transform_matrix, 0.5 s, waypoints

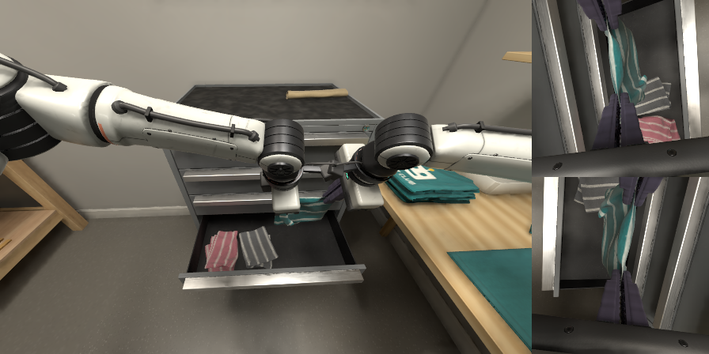R 479 -193 822, 44 4 -90, 90 1 44, 4. L 479 -74 821, 44 -14 -89, -90 0 -44, 3. Base. Head -3 40. Camera 155 -4 1176, 77 -4 -64, -5 -100 0
right matrix: -0.025 0.898 0.439 0.479 0.999 0.006 0.044 -0.193 0.037 0.440 -0.897 0.822; gripper: 0.004
left matrix: -0.062 -0.897 0.438 0.479 -0.990 -0.002 -0.144 -0.074 0.130 -0.443 -0.887 0.821; gripper: 0.003
base: 0.000 0.000 0.000
head: -0.052 0.697

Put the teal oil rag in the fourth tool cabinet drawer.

right matrix: -0.018 0.786 0.618 0.556 1.000 0.004 0.024 -0.232 0.017 0.618 -0.786 0.649
left matrix: -0.109 -0.787 0.608 0.556 -0.985 0.003 -0.172 -0.113 0.134 -0.617 -0.775 0.649; gripper: 0.004
